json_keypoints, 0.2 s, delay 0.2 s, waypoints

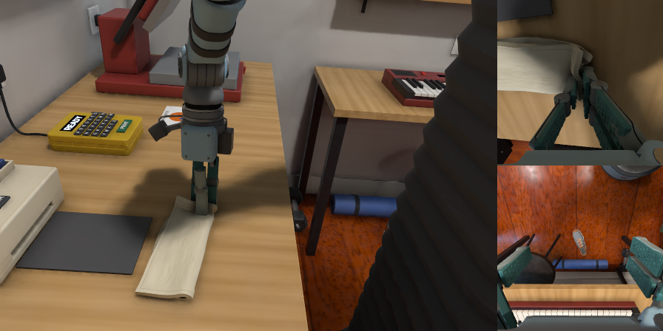R 430 -356 942, 0 0 -100, 0 100 0, 120. L 55 524 820, -15 -2 -99, 98 -9 -15, 6. Camera -422 466 1206, 84 -3 -54, 1 -100 7
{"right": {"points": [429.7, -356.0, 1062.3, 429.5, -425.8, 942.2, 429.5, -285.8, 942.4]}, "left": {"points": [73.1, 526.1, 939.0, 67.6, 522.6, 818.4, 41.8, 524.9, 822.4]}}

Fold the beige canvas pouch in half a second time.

{"right": {"points": [428.6, -354.1, 1063.3, 428.6, -424.2, 943.4, 428.6, -284.2, 943.3]}, "left": {"points": [58.4, 528.9, 959.2, 56.3, 525.2, 838.6, 30.2, 527.5, 841.9]}}
